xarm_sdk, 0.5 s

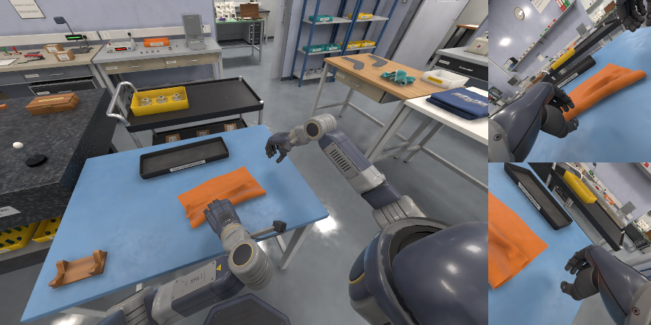R 557 -286 887, 4 3 -100, 91 42 5, 23, tips 15 28 124, 21 66 125, 4 66 125, -13 66 122, -28 68 109. L 383 -43 862, 40 8 -91, -90 -18 -40, 23, tips 15 -28 124, 21 -66 126, 4 -66 125, -12 -66 121, -28 -68 109. Base. Camera 110 -26 1378, 67 -20 -72, -29 -96 0
right.set_servo_cartesian([557.3, -286.3, 887.2, 177.1, -0.6, 114.8])
right.set_gripper_position(201)
right.move_thumb(14.8, 28.1, 124.3)
right.move_index(20.8, 65.8, 125.1)
right.move_middle(4.0, 65.6, 125.1)
right.move_ring(-12.5, 65.8, 121.7)
right.move_little(-27.7, 67.8, 109.3)
left.set_servo_cartesian([382.9, -42.5, 862.3, -156.2, -0.2, -78.4])
left.set_gripper_position(203)
left.move_thumb(14.7, -27.8, 124.3)
left.move_index(20.7, -65.5, 125.6)
left.move_middle(3.9, -65.9, 125.2)
left.move_ring(-12.1, -66.1, 121.3)
left.move_little(-27.7, -67.6, 109.5)
base.move(0.0, 0.0, 0.0)

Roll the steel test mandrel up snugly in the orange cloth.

right.set_servo_cartesian([557.0, -285.9, 887.3, 177.2, -0.5, 114.8])
right.set_gripper_position(199)
right.move_thumb(14.7, 27.8, 124.0)
right.move_index(20.9, 65.8, 125.0)
right.move_middle(3.7, 65.8, 125.1)
right.move_ring(-12.7, 65.8, 121.9)
right.move_little(-27.7, 67.9, 109.3)
left.set_servo_cartesian([374.6, -50.7, 861.3, -154.3, 0.0, -78.0])
left.move_index(20.8, -65.8, 125.2)
left.move_little(-27.4, -67.9, 109.5)
